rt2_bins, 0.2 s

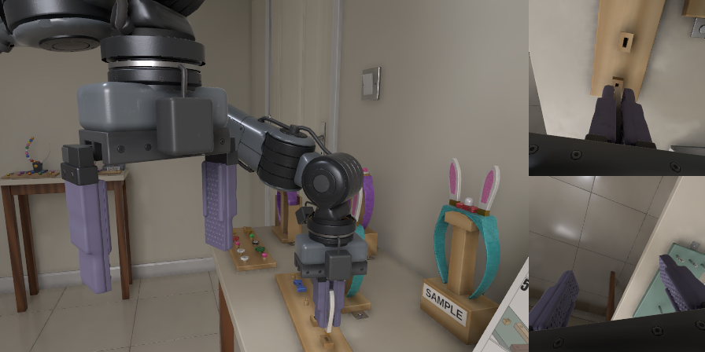R 532 25 259, 0 0 -100, 0 100 0, 94. L 490 310 62, 0 0 -100, 60 80 0, 10. Base. Camera 775 -109 366, -70 69 -18, 71 71 0

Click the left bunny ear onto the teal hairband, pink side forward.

0 128 128 128 128 128 128 0 127 129 156 128 128 141 255 128 128 128
